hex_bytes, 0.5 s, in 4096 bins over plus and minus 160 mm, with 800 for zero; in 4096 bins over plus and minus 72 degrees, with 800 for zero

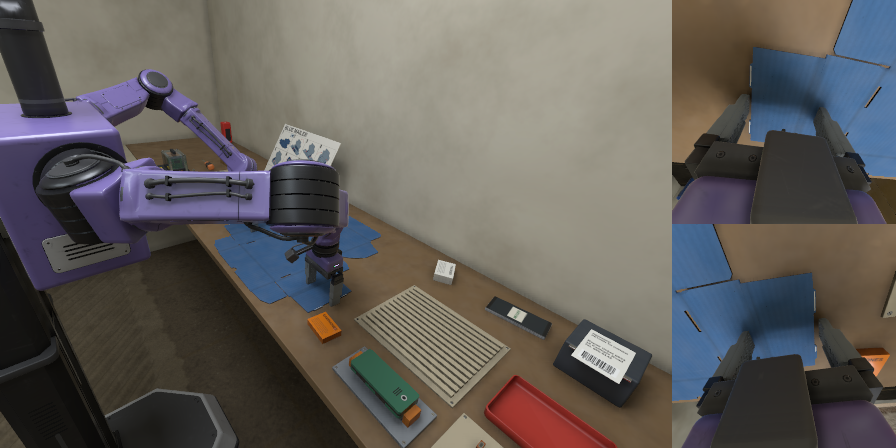R -9 549 676, -2 100 2, 63 3 -78, 94. L -291 549 1031, 2 100 -2, 62 -3 -78, 94. Base. Camera 563, 2 46 89, 100 -5 0

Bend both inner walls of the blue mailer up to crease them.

8087AE76A80080080000080684D776800800800000800800800
